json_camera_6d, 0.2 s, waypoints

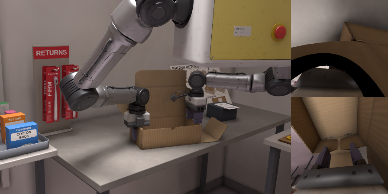R 214 94 1417, -4 97 24, -35 -23 91, 55. L -38 163 1331, -4 97 23, 93 -5 35, 9. Base. Camera 496, 4 -97 -23
{"right": {"position": [0.214, 0.094, 1.417], "rotation": [-0.936, 0.048, -0.350, -0.351, -0.233, 0.907], "gripper": 0.055}, "left": {"position": [-0.038, 0.163, 1.331], "rotation": [-0.354, -0.226, 0.907, 0.934, -0.046, 0.354], "gripper": 0.009}, "base": [0.000, 0.000, 0.000]}

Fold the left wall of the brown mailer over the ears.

{"right": {"position": [0.219, 0.097, 1.417], "rotation": [-0.944, 0.044, -0.326, -0.327, -0.231, 0.916], "gripper": 0.054}, "left": {"position": [-0.039, 0.178, 1.333], "rotation": [-0.354, -0.228, 0.907, 0.935, -0.048, 0.352], "gripper": 0.008}, "base": [0.000, 0.000, 0.000]}
